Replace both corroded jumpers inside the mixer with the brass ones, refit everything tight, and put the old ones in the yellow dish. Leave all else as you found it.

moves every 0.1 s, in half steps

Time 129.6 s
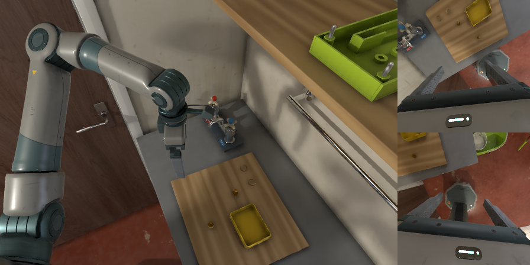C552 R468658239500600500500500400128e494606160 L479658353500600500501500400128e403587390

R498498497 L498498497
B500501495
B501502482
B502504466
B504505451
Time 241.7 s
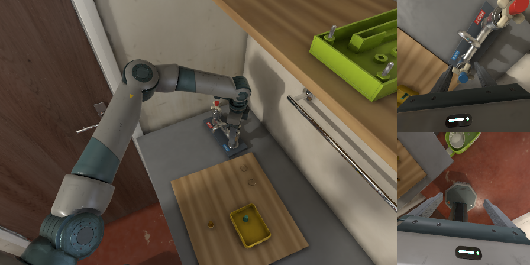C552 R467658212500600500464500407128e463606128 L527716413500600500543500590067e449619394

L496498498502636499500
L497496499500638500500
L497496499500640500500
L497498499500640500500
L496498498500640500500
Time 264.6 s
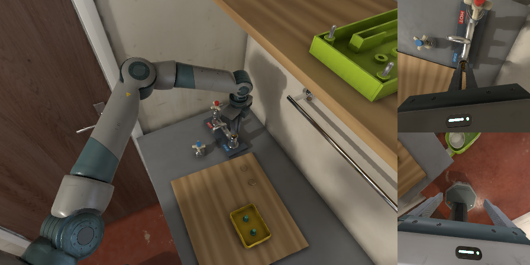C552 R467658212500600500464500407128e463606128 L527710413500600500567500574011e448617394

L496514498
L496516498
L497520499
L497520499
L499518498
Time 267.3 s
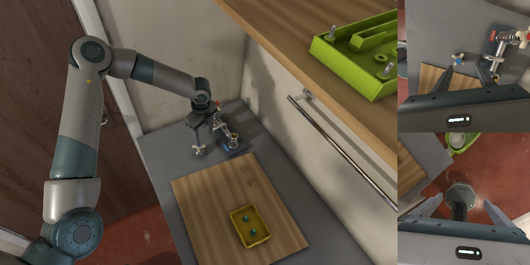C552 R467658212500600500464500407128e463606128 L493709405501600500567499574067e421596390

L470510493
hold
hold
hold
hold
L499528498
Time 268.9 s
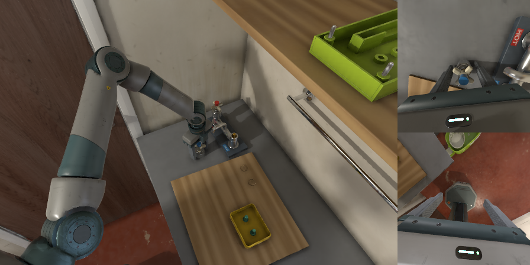C552 R467658212500600500464500407128e463606128 L489735404500600500567500574067e429607394

L499498498500500500460
L499498498500500500460
L499498498500498500460
L499498498500500500490
L497498499500500500490
L497498499500500500490
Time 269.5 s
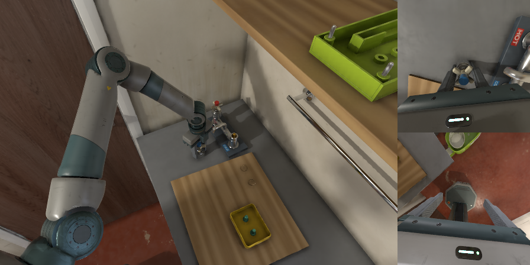C552 R467658212500600500464500407128e463606128 L489735404500600500567500574044e429607394

hold
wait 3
L499478498
L499456498
L502428499500498500500
L504408502
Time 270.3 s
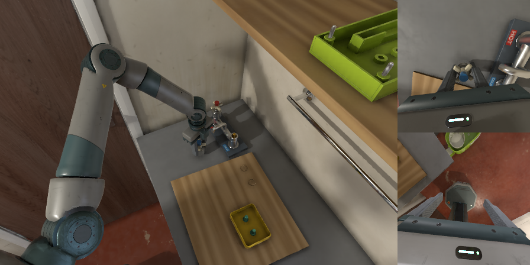C552 R467658212500600500464500407128e463606128 L489728404500600500566500575044e427604393

L519392504
L536386508500498500500
L554390511
L568400514
L587426519
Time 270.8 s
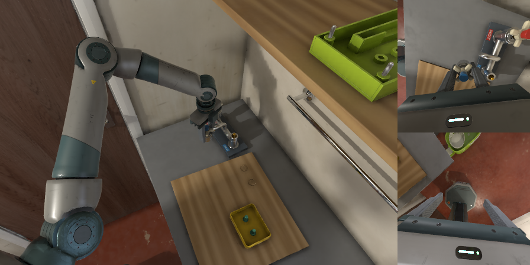C552 R467658212500600500464500407128e463606128 L500706407499600500566501576044e425598391

L601454522501498497500
L607478525
L607490525502498499500
L591498521502498499500
L573504516
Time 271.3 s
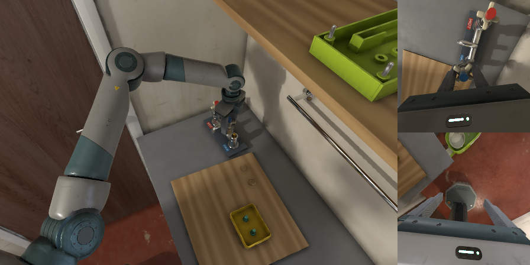C552 R467658212500600500464500407128e463606128 L522702412499600500564501576044e441608393

L549510510
L529514505
L514510503
hold
hold
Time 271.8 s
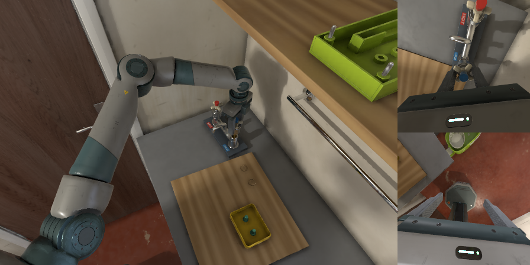C552 R467658212500600500464500407128e463606128 L527705413500600500564500577044e447614393

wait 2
L496502498
L496508498
L498516497
L498520497
L497526499
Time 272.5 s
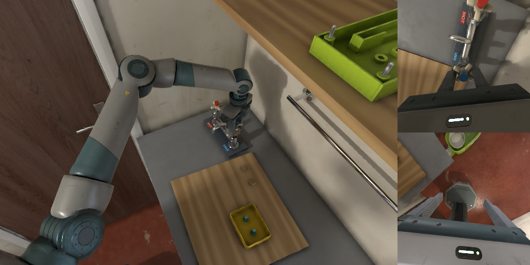C552 R467658212500600500464500407128e463606128 L528708413500600500564500577044e448615393

L497530499500496500500
L497528499500484500500
L496522498500468500500
L496512498500458500500
L496506498500454500500
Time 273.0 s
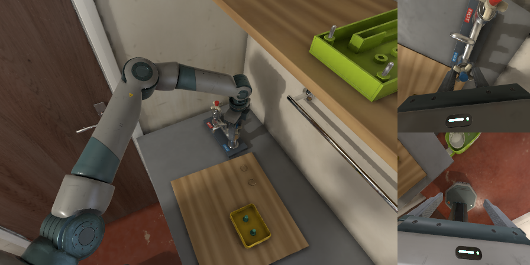C552 R467658212500600500464500407128e463606128 L527714413500600500552500585044e449617393

L497500499500452500500
L497500499500452500500
L497502499500452500500
L496502498500454500500
L496506498499468498500
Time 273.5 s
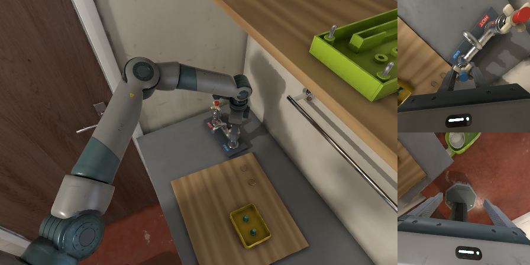C552 R467658212500600500464500407128e463606128 L527715413499600500519500598044e450616393

L499504498
L499500498
L499498498500498500500
hold
hold
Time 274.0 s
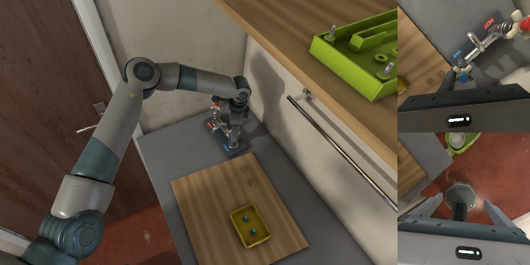C552 R467658212500600500464500407128e463606128 L527716413500600500512500599044e450616393

hold
L499498498500544500500
L499498498500588500500
L499498498500622500500
L499498498500632500500
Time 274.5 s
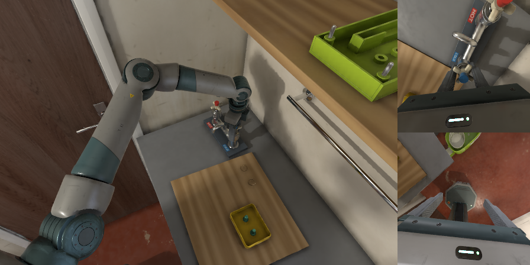C552 R467658212500600500464500407128e463606128 L527716413500600500557500582044e450618393

L499498498500634500500
L499498498500636500500
L499498498500636500500
L499498498500636500500
L499498498500636500500
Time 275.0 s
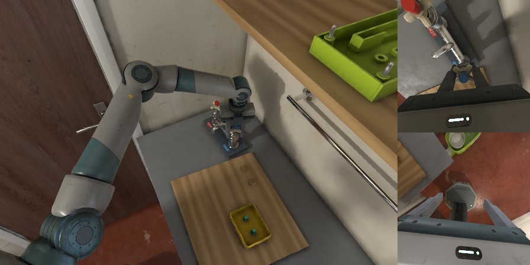C552 R467658212500600500464500407128e463606128 L527716413500600500600500497044e449620394

L499498498500636500500
L499498498500636500500
L499498498500636500500
L499498498500636500500
L499498498500636500500
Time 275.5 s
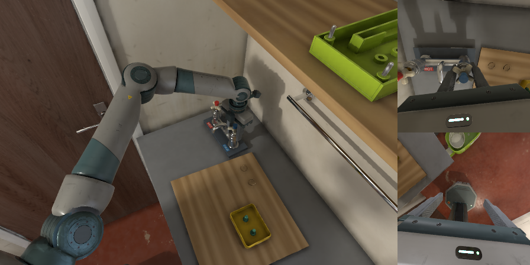C552 R467658212500600500464500407128e463606128 L527716413500600500552500415044e448622395

L499498498500636500500
L499498498500634500500
L499498498500634500500
L499498498500636500500
L499498498500636500500
